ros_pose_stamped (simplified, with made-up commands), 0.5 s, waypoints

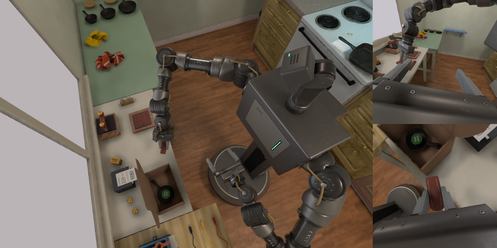R 532 -247 146, 25 36 -90, 83 -56 0, 31. L 311 -21 318, 5 -97 -23, -99 -2 -13, 110. Base. Camera 533 172 1220, -15 -42 -90, -90 42 -4
right_pose: {position: {x: 0.5324, y: -0.2475, z: 0.1456}, orientation: {x: -0.862, y: -0.455, z: -0.198, w: 0.105}}
right_gripper: {position: 0.0310}
left_pose: {position: {x: 0.3110, y: -0.0205, z: 0.3175}, orientation: {x: 0.532, y: -0.578, z: 0.477, w: 0.395}}
left_gripper: {position: 0.1100}
base: {forward: 0.0000, left: 0.0000, turn_left: 0.000}

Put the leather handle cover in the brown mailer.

right_pose: {position: {x: 0.6039, y: -0.0685, z: 0.1116}, orientation: {x: -0.825, y: -0.518, z: -0.190, w: 0.119}}
right_gripper: {position: 0.0250}
left_pose: {position: {x: 0.3110, y: -0.0201, z: 0.3174}, orientation: {x: 0.531, y: -0.578, z: 0.477, w: 0.395}}
